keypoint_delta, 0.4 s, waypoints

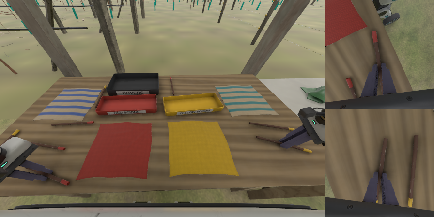R 530 454 197, 0 100 0, 33 0 94, 11. L -429 454 80, 0 100 0, -28 0 -96, 11. Base. Head 0 49. Camera 468, 0 75 66, 100 0 0

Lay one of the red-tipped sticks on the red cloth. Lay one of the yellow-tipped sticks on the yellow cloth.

R484473503502501504498501496 L511473508501500505497500496 B500500500 E500500
